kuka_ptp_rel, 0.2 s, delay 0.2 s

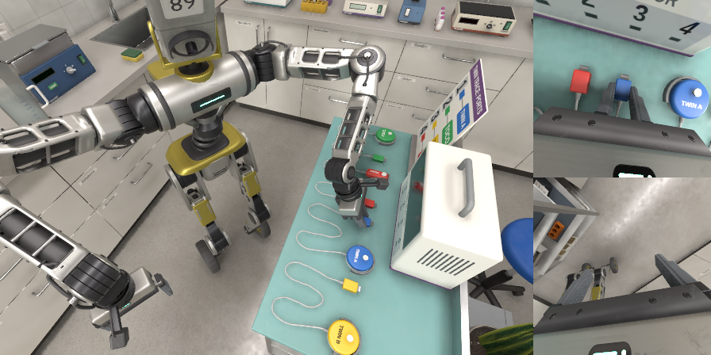R joints -37 118 21 105 108 -67 25, 401 -385 82, 0 0 -100, 0 -100 0, 110. L joints 103 33 -126 99 -116 65 -73, 534 214 18, 43 26 -87, 52 -86 0, 25. Torso joints 440. Base. Camera 688 -234 731, -50 35 -79, 60 80 -2

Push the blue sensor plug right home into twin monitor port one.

L: PTP_REL {A1 2.72, A2 3.15, A3 0.22, A4 3.04, A5 0.99, A6 1.28, A7 -1.56}
L: GRIP(15.3)
